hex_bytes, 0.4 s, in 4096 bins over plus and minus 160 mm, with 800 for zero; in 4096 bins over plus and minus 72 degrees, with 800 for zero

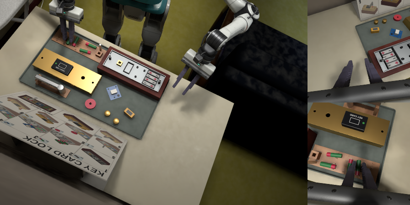R -238 1004 613, -9 95 -31, -96 0 28, 20. L 268 921 365, -31 85 -42, -80 0 60, 41. Base. Camera 1044, 15 94 30, 99 -16 0

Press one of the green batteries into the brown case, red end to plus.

7DA80185E80580C802EB2800800800800800800AEE800800800
